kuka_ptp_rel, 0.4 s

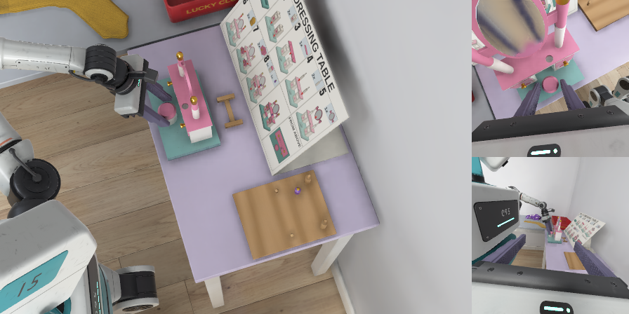R joints 23 30 11 131 -63 88 -25, 309 -91 1054, -4 99 -17, 100 4 -1, 128. L joints 68 123 -76 132 -83 54 -3, 305 458 844, 40 -9 -91, -21 -98 0, 53. Torso joints 253. Base. Camera 379 -181 2350, 5 31 -95, 99 -16 0

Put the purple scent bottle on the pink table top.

R: PTP_REL {A1 0.27, A2 0.03, A3 -0.21, A4 -0.12, A5 -0.07, A6 -0.06, A7 0.14}
L: PTP_REL {A1 3.06, A2 4.62, A3 2.49, A4 0.68, A5 5.32, A6 4.71, A7 -4.18}
SET_torso({t1 -0.8})
